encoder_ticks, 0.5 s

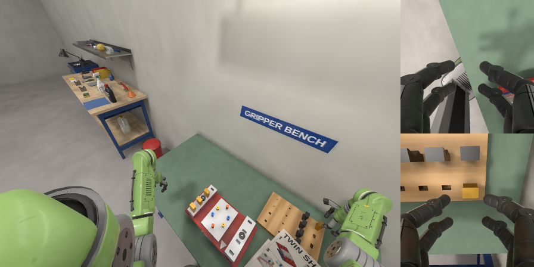R joints 35 39 6 45 144 111 135, 538 -514 126, -1 1 -100, 90 -43 -1, 44, tips 19 -30 147, 18 30 146, -18 30 146, -18 -30 146. L joints 30 -35 75 70 125 142 -131, 377 366 209, 0 0 -100, 71 -71 0, 33, tips 18 24 147, 18 -25 147, -18 -25 147, -18 25 146. Torso joints 847. Base. Camera 114 27 904, 72 25 -64, 33 -94 0
2444,2497,2115,2564,3687,3312,3583,44,19,-30,147,18,30,146,-18,30,146,-18,-30,146,2391,1654,2900,2842,3467,3666,563,33,18,24,147,18,-25,147,-18,-25,147,-18,25,146,847,0,0,2048

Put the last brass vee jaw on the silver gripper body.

2453,2562,2049,2485,3743,3195,3631,45,19,-30,147,18,30,147,-18,30,146,-18,-29,146,2391,1654,2900,2842,3466,3666,563,32,18,25,147,18,-25,147,-18,-24,147,-18,25,146,848,0,0,2048
